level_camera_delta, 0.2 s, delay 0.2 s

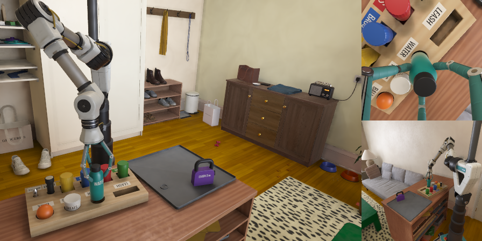R -289 583 886, 8 100 -4, 68 -8 -73, 47, tips 0 -28 198, 26 16 199, -27 16 199. Base. Camera 738, 3 35 94, 100 -8 0

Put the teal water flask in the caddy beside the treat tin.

R501502500500500500485t500519495i473485491m527484491 B500500500
